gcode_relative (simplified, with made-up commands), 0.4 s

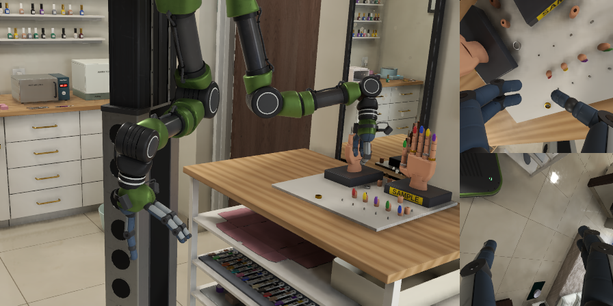R 142 -372 102, 50 0 -87, 87 0 50, 126, tips 0 -75 146, 12 74 147, -12 74 147. L 449 435 137, -10 20 -97, 37 -90 -23, 41, tips 0 30 129, 12 -28 130, -12 -28 130. Base. Camera 708 -1375 637, -36 89 -27, 92 38 4

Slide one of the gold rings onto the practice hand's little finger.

T1 G91 G1 X-0.1 Y-0.3 Z-0.1
T2 G91 G1 X-65.5 Y-45.9 Z-50.0 A-6.0 B-2.7 C-2.3 S40.8
